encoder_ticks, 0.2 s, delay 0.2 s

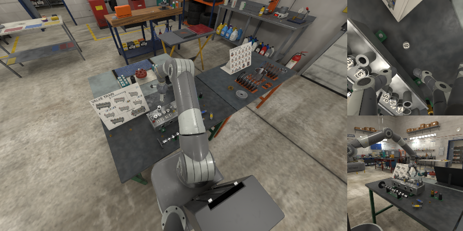R joints 19 59 15 71 -33 61 15, 726 -128 162, -1 0 -100, 83 -55 0, 42, tips 0 -34 176, 30 125 157, 0 31 178, -30 122 159. Torso joints 901. Base. Head -26 55. Camera 5 124 959, 52 -25 -82, -44 -90 0
2266,2722,2213,2853,1677,2744,2224,42,0,-34,176,30,125,157,0,31,178,-30,122,159,901,0,0,2048,1749,2672

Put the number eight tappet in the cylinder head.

2202,2841,2190,2743,1694,2723,2313,42,0,-33,176,30,125,157,0,31,178,-30,125,157,901,0,0,2048,1750,2673
